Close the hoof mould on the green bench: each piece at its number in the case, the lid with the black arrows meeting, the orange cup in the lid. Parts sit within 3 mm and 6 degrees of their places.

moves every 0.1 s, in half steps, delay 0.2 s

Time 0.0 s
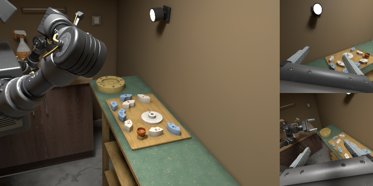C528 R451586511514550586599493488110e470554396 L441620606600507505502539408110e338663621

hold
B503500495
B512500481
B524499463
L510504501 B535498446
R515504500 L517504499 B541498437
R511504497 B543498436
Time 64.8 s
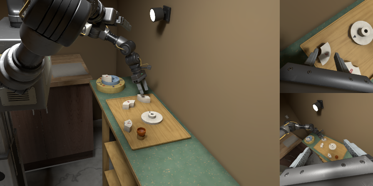C528 R484559489541550577590493457110e465527375 L524687604539590480453500412053e443596629

L498540499
L500530500
L500516500
hold
hold
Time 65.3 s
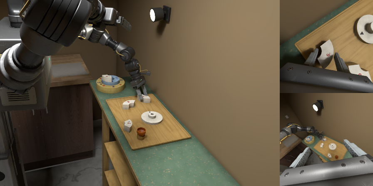C528 R485559489541550577590493457110e465527375 L524696605539590479453500412053e444601628

L500500500500500500478
hold
hold
hold
hold
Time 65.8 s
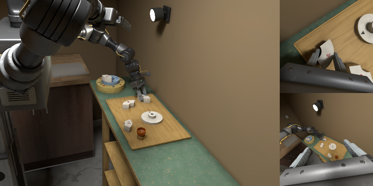C528 R484559489541550577590493457110e465527375 L524697605539589479453500412041e444601628

hold
L500474500
L498448501500498500500
L491422508500492500500
L481416515500482500500e465444531
L471428527500472500500
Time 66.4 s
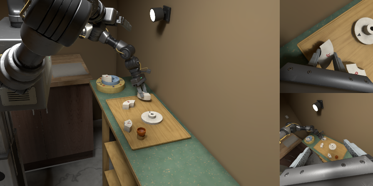C528 R485559489541550577590493457110e465527375 L523688605540590480455500411041e441596630

L464452535500466500500
L462472536500462500500
L462482536500462500500
L462486536500462500500
L460486536500462500500
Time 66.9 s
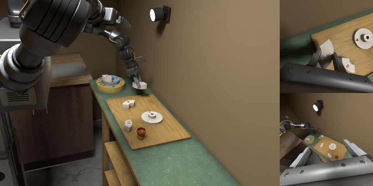C528 R484559489541550577590493457110e465528375 L514676614544589493484500401041e430589638

L460486536500460500500
L459486538500460500500
L459486538500462500500
L459486538500462500500
L460486536500462500500
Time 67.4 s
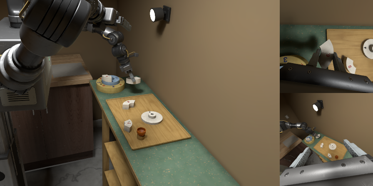C528 R484559489541550577590493457110e465528375 L504672623544589509519500402041e421587643

L458486535500462500500
L458484535500460500500e485484508
L457484537499460502500
L457486537499460502500
L456486535500462500500
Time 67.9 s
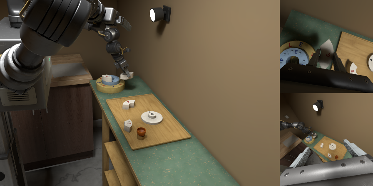C528 R484559489541550577590493457110e465527375 L493668633539589523552500414041e416584645

L458486535502462501500
L458486535502460501500
L458488535500462500500
L458492533500464500500
L465504527499470502500
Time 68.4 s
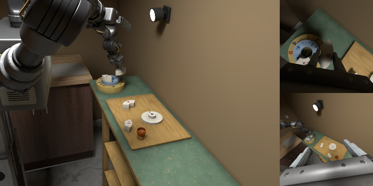C528 R485559489541550577590493457110e465527375 L482665642528589535578500438041e412583646

L473516521500476500500
L486524510500486500500
L495524503
hold
L498504499
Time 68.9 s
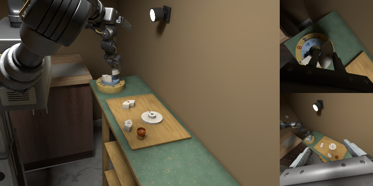C528 R484559489541550577590493457110e465527375 L476669647522589539588500452041e412585646

hold
hold
L498512499
L498526501500502500500
L498534501
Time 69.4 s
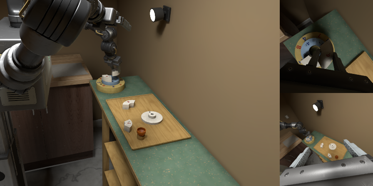C528 R484559489541550577590493457110e465527375 L476670647522589539588500452041e412585646

L495534503502502501500
L494532500e504508499
L496528501500502500500
L498520499
L498516499
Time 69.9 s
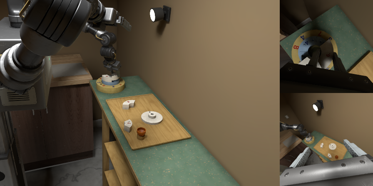C528 R485559489541550577590493457110e465528375 L475679647522589539587500451041e412589646

hold
hold
hold
L500502500500500500513
hold
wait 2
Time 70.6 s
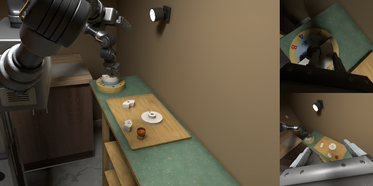C528 R484559489541550577590493457110e465528375 L475681647522589539587500451041e412590646

L500500500
hold
L501484498
L500462500
L503442490500506500500
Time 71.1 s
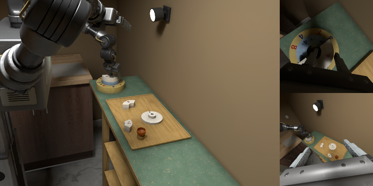C528 R485559489541550577590493457110e465528375 L475681647522589539587500451054e412589646

L506436473500516500500
L512448455500526500500
L515472444499534502500
L519494439499538502500
L519502437500540500500
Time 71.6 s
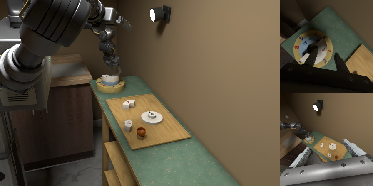C528 R484559489541550577590493457110e465528375 L477668639528590534577500436054e410584647

L519506437500540500500e511498497
L517506436500540500500
L516506434500540500500
L514506433500538500500
L516506434498540501500
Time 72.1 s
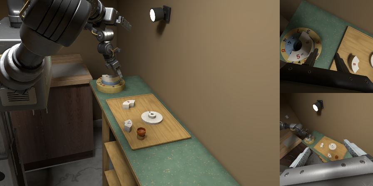C528 R484559489541550577590493457110e465528375 L482669623538589523550501413054e413585646

L517506436498540501500
L516506436500538500500
L516506434500538500500
L516504434498540499500
L514504435500540500500e523502492
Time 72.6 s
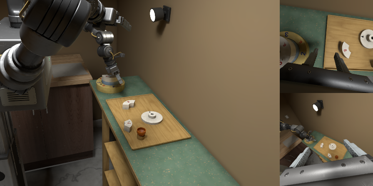C528 R484559489541550577590493457110e465528375 L486671606543590508517501401054e418587644

L514506435500540500500e526502489
L516506436500540500500e529502486
L514506433499540502500
L512506435499538502500
L514504435498538499500
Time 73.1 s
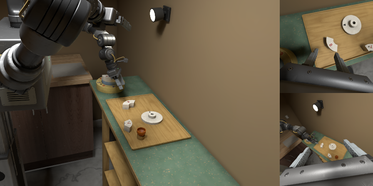C528 R484559489541550577590493457110e465528375 L490672589543590492481501402054e426588641

L513504437498538499500
L512504435500540500500
L512506435500540500500
L512506435500540500500
L513506437500540500500
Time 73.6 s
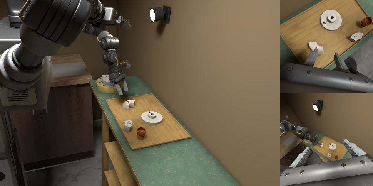C528 R484559489541550577590493457110e465528375 L493674572537590478448501415054e435590635

L511504436500540500500e543496469
L511506436500538500500
L511504436500538500500
L511506436500538500500
L511504436500538500500
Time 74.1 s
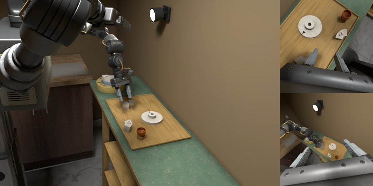C528 R484559489541550577590493457110e465527375 L496675555527590467421501438054e446591627

L511506438500538500500
L511504438500540500500
L511506438500540500500
L511508438500538500500
L510512440500538500500
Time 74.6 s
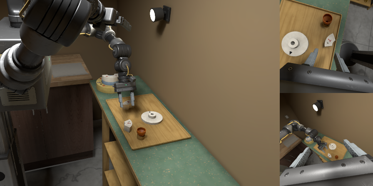C528 R485559489541550577590493457110e465527375 L499677538513590459405500470054e458592615

L508518448500534500500
L506528460500526500500
L503532476500514500500
L500530492500506500500
L500522500
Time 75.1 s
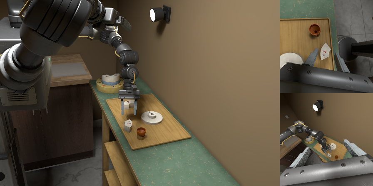C528 R485559489541550577590493457110e465527375 L501682526502591458400500496054e466595602

hold
hold
hold
hold
hold
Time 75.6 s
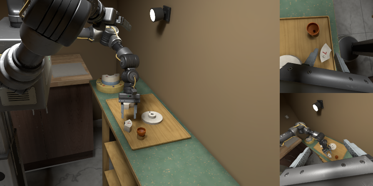C528 R484559489541550577590493457110e465527375 L501685526502591458400500496054e466596601

L500514500
L500530500
L498542499
L500542500
L500538500
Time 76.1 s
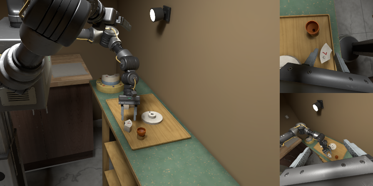C528 R484559489541550577590493457110e465527375 L501690526502590457400500496054e466600600

L500528500
L500516500
hold
hold
L498500499500500500477
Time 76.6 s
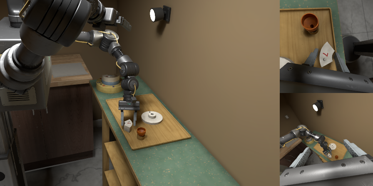C528 R484559489541550577590493457110e465527375 L501697526502591458400500496054e466604599

hold
hold
hold
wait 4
L500474500
L499448504
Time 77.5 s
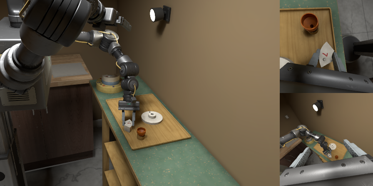C528 R485559489541550577590493457110e465527375 L501697526502591458400500496040e466604599

L498426520500496500500e496442528
L489420543502492501500e482436547
L485432571500486500500
L480450592500480500500
L476474606499478502500
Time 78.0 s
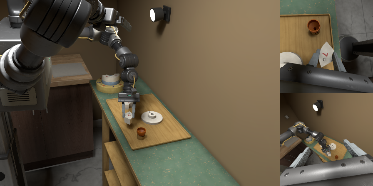C528 R485559489541549577590493457110e465527375 L500681532504591458400501492040e462592609

L477480610499476502500
L477486610499476502500
L477486608500476500500
L475488608500476500500
L475486608500478500500e420484557
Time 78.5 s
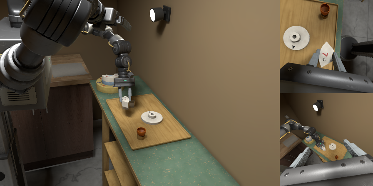C528 R485559489541550577590493457110e465527375 L494675559512591460404500471040e443588630

L477486610500478500500e420482551
L477488610500476500500
L477488610500476500500
L477486608502476501500
L477486608502476501500
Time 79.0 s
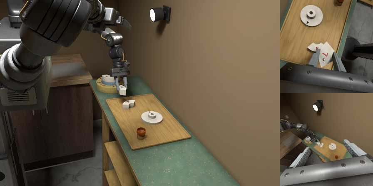C528 R485559489541550577590493457110e465528375 L488672588520591463412500452040e421585643

L477486608500476500500
L475488608500478500500
L475488609500478500500
L477486608500476500500
L477486610502476501500e454492507
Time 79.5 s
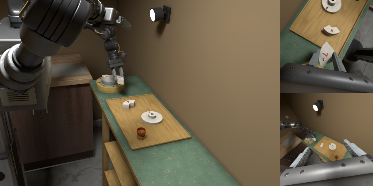C528 R485559489541550577590493457110e465528375 L482668616528591468424500435040e403585649

L477486610502476501500e460492507
L477488608500476500500e467494507
L475490608500476500500
L477494602502478501500
L481506584502482501500
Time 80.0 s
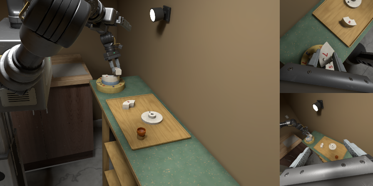C528 R485559489541550577590493457110e465528375 L476665645534590474440499420040e393584650

L488518561500488500500
L493524531500494500500
L499522510
L500514500
hold
